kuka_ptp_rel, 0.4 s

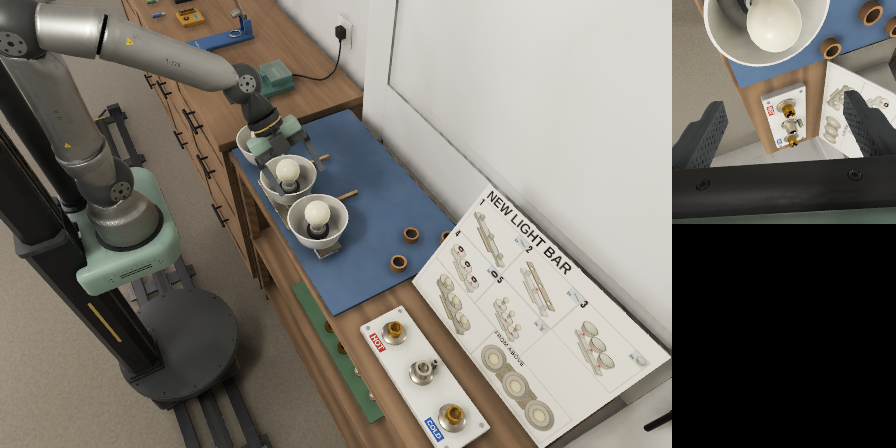R joints -24 -6 -44 124 -42 41 102, 413 -238 233, 26 -49 -83, 95 0 30, 89. Torso joints 475. Base. Camera 147 -887 953, 30 55 -78, 88 -47 1

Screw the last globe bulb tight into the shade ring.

PTP_REL {A1 0.06, A2 -0.86, A3 0.76, A4 0.60, A5 -2.48, A6 0.27, A7 -0.29}
